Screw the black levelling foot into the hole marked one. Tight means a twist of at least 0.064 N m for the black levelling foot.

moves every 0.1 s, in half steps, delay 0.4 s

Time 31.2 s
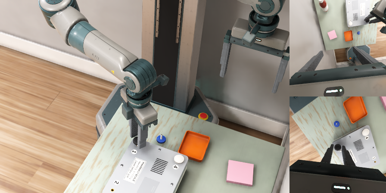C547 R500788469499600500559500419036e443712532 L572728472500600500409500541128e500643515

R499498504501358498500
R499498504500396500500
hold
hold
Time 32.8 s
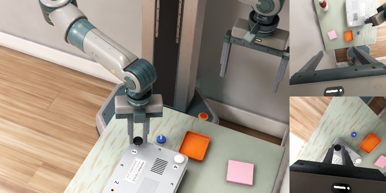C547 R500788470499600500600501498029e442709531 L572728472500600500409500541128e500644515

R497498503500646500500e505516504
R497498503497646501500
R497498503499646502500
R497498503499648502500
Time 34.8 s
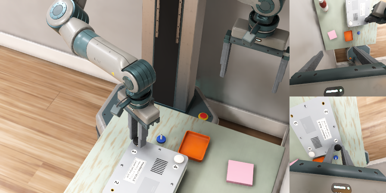C547 R500788469500600500443500582029e447726536 L572728472500600500409500541128e500644515

R499498504500468500510
R499498502500398500507e486474491
R499498502500366500500
R499496502500356500500
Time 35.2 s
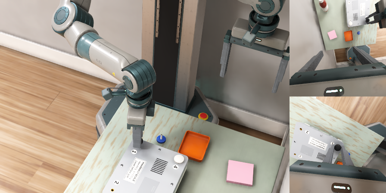C547 R500788469500600500519500598029e450731538 L572728472500600500409500540128e500643515

R499496502501354498500
R500496504501352498500e485468488
R499496504501352498500
R499498504500350500500
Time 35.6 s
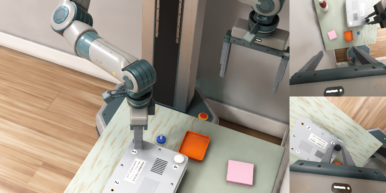C547 R500788469499600500487500599036e449729537 L572728472500600500409500541128e500643515

R499498504500352500500
R499498504500352500500e493470489
R499498502500352500500
R499496502500350500500
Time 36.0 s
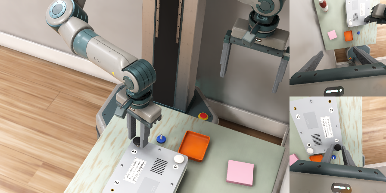C547 R500788469500600500419500558036e446724536 L572728472500600500409500541128e500643515

R500498504500350500500
R499496504500352500500
R499498504500352500500e497476492
R499498502500352500500
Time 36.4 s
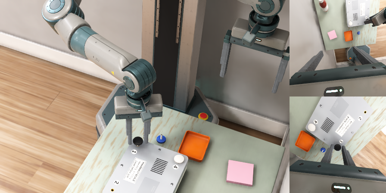C547 R500788470500600500401500490036e444720534 L572728472500600500409500541128e500643515

R499496502500352500500
R499498502500352500500
R499496502500352500500
R499498504500350500500
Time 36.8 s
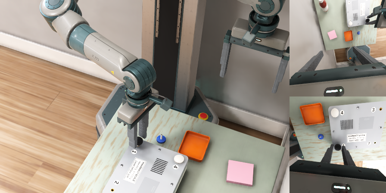C547 R500788470500600500440500420036e443716533 L572728472500600500409500541128e500643515

R499498502500350500500e502480494
R500498504500350500500
R499496502500352500500
R499496504500352500500
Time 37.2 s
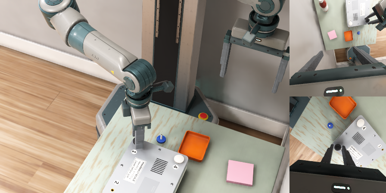C547 R500788469500600500528500404036e442713532 L572728472500600500409500541128e500643515

R499498502500352500500
R499498504500352500500e501488496
R499498504500358500500
R499496504500396500500
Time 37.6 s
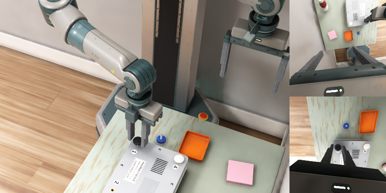C547 R500788470500600500590500456036e442710532 L572728472500600500409500541128e500643515

R499496502
hold
hold
hold
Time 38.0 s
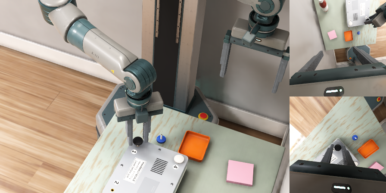C547 R500788470499600500593501536036e442708531 L572728472500600500409500541128e500643515

hold
R499498504500546500490
R499498504500592500500e507506498
R499498502500628500500
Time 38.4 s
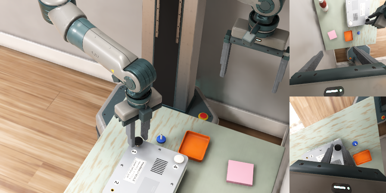C547 R499788469500600500581501558036e442708531 L572728472500600500409500541128e500643515

R499498502500642500500
R499498502500646500500
R499498502498648499496e503514503
R499498502498648499500
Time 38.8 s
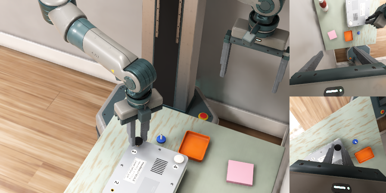C547 R500788470499600500591501542029e442708531 L572728472500600500409500541128e500643515

R499500502498650499500
R499498502500650500500
R499498504500650500500e505518504
R499498504500648500500
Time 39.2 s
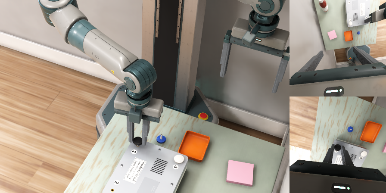C547 R500788470500600500593501464029e442710531 L572728472500600500409500541128e500644515

R499498504500648500500
R499498504500648500500e505516504
R499498504499648502500
R499498504499648502500
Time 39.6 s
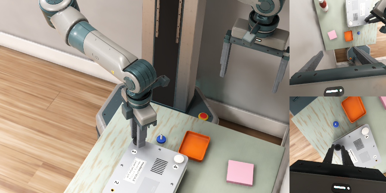C547 R500788469500600500536500407029e443713532 L572728472500600500409500541128e500643515

R499498504499650502500
R499498504500650500500
R499500504500648500500e511522506
R499500504500648500500
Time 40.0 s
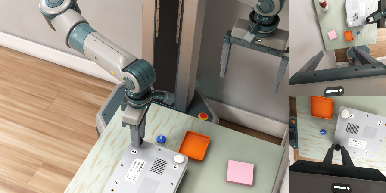C547 R500788469500600500456500410029e443715533 L572728472500600500409500541128e500643515

R499500504500648500500
R499500504500650500500
R499500504500650500500e512524507
R499500504500648500500
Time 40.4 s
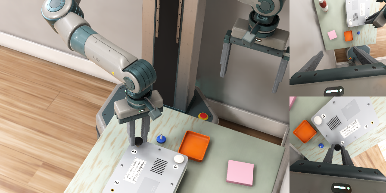C547 R500788469500600500404500471029e444719534 L572728472500600500409500541128e500643515

R499500504500648500500
R499500504500648500500
R499498504500650500500
R499500504500650500500e520526510
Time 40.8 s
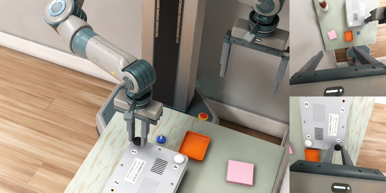C547 R500788469500600500414500551029e446723535 L572728472500600500409500541128e500644515

R499500504499634502500
R499498504500556500500
R499498504500468500510
R499498504500398500507
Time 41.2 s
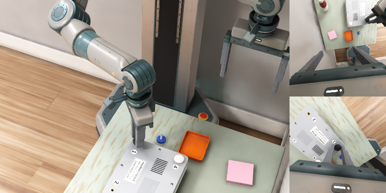C547 R500788469500600500479500598029e448728537 L572728472500600500409500541128e500644515

R499498502500366500500e485470488
R501498503500356500500
R501496503500354500500
R499498504500352500500
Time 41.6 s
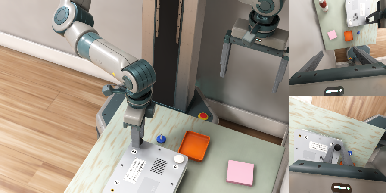C547 R500788469500600500527500596029e450730538 L572728472500600500409500541128e500643515

R499496502501352498500e486468491
R497498503501352498500
R499496502501352498500
R499498504500350500500
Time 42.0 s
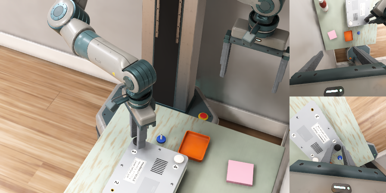C547 R500789470499600500458500591036e447726536 L572728472500600500409500541128e500644515

R499496502500350500500e498470489
R499498504500350500500
R499498502500352500500
R499498504500352500500
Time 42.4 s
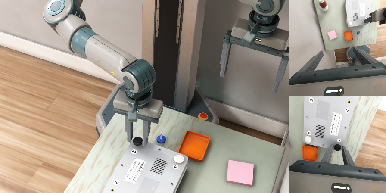C547 R499788470500600500402500521036e444722535 L572728472500600500409500541128e500644515

R501498503500352500500
R499496502500352500500e501476492
R499496502500352500500
R499498504500352500500
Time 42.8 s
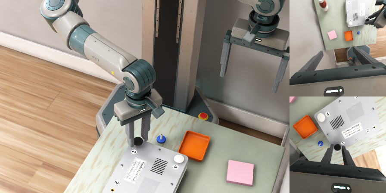C547 R499788470500600500419500442036e443718534 L572728472500600500409500541128e500643515

R499498504500350500500
R499498504500350500500
R499498502500350500500e502482494
R499498502500352500500
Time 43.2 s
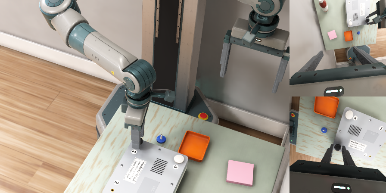C547 R500788469500600500488500401036e443714533 L572728472500600500409500541128e500644515

R499496502500352500500
R500496504501352498500
R500498504501352498500e501486496
R499498504501352498500
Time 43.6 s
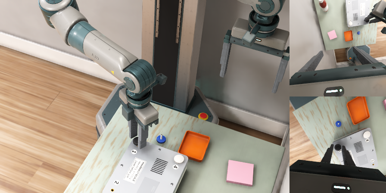C547 R500789470499600500565500424036e442712532 L572728472500600500409500541128e500644515

R499498502500358500500
R499496502500396500500
hold
hold
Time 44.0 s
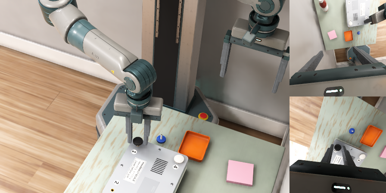C547 R500788469500600500599500486036e442709531 L572728472500600500409500541128e500644515

hold
hold
hold
R499498502500546500490
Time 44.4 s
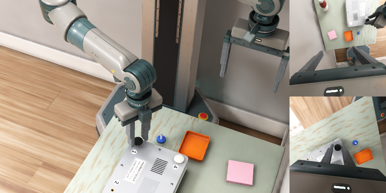C547 R500788469500600500583500556036e442707531 L572728472500600500409500541128e500643515

R499498502500592500500
R499498502498628499500e504510500
R499498502498642499500
R499498502498646499496
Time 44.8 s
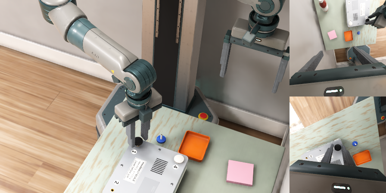C547 R500788470500600500581500558036e442707531 L572728472500600500409500541128e500643515

R499498502500648500500
R499498502500650500500e506512502
R499498502500650500500
R499498504499650502500
